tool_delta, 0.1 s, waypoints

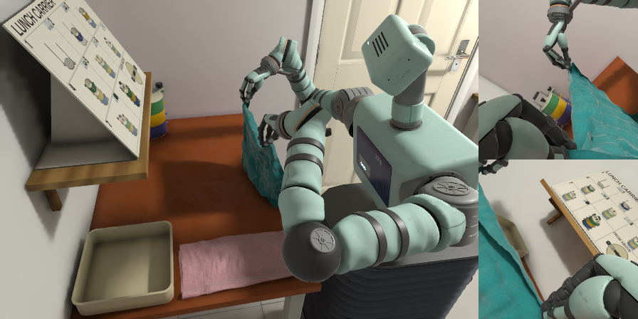R 28 489 986, -35 92 -16, -72 -38 -59, 0, tips 12 36 106, 17 41 105, 3 39 106. L 75 488 744, -25 94 23, 43 32 -84, 0, tips 10 -34 105, 19 -39 104, 3 -41 107. Base. Camera 753, 1 59 80, 100 -1 0

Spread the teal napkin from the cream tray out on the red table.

R468541601500499487501t502514495i499494498m501496498 L428502588496493502500t503486495i497507496m501507496 B500500500
